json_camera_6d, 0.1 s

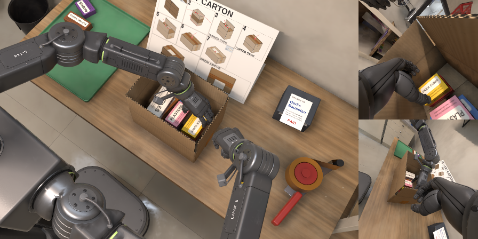R 111 80 944, -1 36 93, -44 -84 32, 12, tips 13 27 104, 18 52 105, 3 52 105, -10 52 102, -23 54 92. L 50 -7 1136, 1 36 93, -81 -55 22, 63, tips 12 -1 105, 18 -77 105, 3 -77 105, -11 -77 102, -23 -77 91. Base. Camera 1182, 0 -36 -93
{"right": {"position": [0.111, 0.080, 0.944], "rotation": [-0.899, 0.408, -0.162, -0.439, -0.839, 0.321], "gripper": 0.012, "thumb": [0.013, 0.027, 0.104], "index": [0.018, 0.052, 0.105], "middle": [0.003, 0.052, 0.105], "ring": [-0.010, 0.052, 0.102], "little": [-0.023, 0.054, 0.092]}, "left": {"position": [0.050, -0.007, 1.136], "rotation": [-0.589, 0.756, -0.285, -0.808, -0.547, 0.219], "gripper": 0.063, "thumb": [0.012, -0.001, 0.105], "index": [0.018, -0.077, 0.105], "middle": [0.003, -0.077, 0.105], "ring": [-0.011, -0.077, 0.102], "little": [-0.023, -0.077, 0.091]}, "base": [0.000, 0.000, 0.000]}

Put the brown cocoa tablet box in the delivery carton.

{"right": {"position": [0.111, 0.080, 0.944], "rotation": [-0.899, 0.408, -0.161, -0.439, -0.839, 0.322], "gripper": 0.012, "thumb": [0.013, 0.027, 0.104], "index": [0.018, 0.052, 0.106], "middle": [0.003, 0.052, 0.105], "ring": [-0.010, 0.052, 0.102], "little": [-0.023, 0.054, 0.092]}, "left": {"position": [0.043, -0.046, 1.047], "rotation": [-0.590, 0.753, -0.290, -0.808, -0.548, 0.217], "gripper": 0.064, "thumb": [0.012, -0.001, 0.105], "index": [0.018, -0.077, 0.105], "middle": [0.003, -0.077, 0.105], "ring": [-0.010, -0.077, 0.102], "little": [-0.024, -0.079, 0.090]}, "base": [0.000, 0.000, 0.000]}
